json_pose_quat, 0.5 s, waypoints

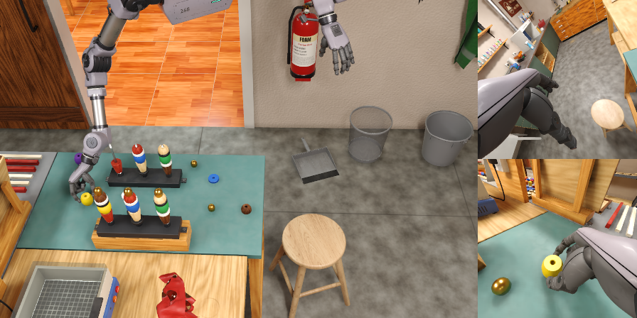R 235 -620 29, 50 -2 -87, -14 -99 -6, 24, tips 14 19 124, 23 72 125, 5 44 71, -11 40 63, -27 38 57. L 418 341 433, 0 0 -100, -100 0 0, 96, tips 15 12 123, 26 -105 124, 5 -106 125, -16 -106 122, -40 -102 103. Base. Camera 1574 -539 1482, -62 27 -73, 44 90 -5
{"right": {"position": [0.235, -0.620, 0.029], "rotation": [0.009, -0.963, 0.073, -0.259], "gripper": 0.024, "thumb": [0.014, 0.019, 0.124], "index": [0.023, 0.072, 0.125], "middle": [0.005, 0.044, 0.071], "ring": [-0.011, 0.040, 0.063], "little": [-0.027, 0.038, 0.057]}, "left": {"position": [0.418, 0.341, 0.433], "rotation": [0.000, 0.707, -0.707, 0.000], "gripper": 0.096, "thumb": [0.015, 0.012, 0.123], "index": [0.026, -0.105, 0.124], "middle": [0.005, -0.106, 0.125], "ring": [-0.016, -0.106, 0.122], "little": [-0.040, -0.102, 0.103]}, "base": [0.000, 0.000, 0.000]}

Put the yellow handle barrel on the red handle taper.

{"right": {"position": [0.242, -0.613, 0.095], "rotation": [0.006, -0.962, 0.078, -0.262], "gripper": 0.010, "thumb": [0.016, 0.034, 0.122], "index": [0.022, 0.060, 0.122], "middle": [0.005, 0.044, 0.066], "ring": [-0.011, 0.041, 0.058], "little": [-0.027, 0.038, 0.054]}}
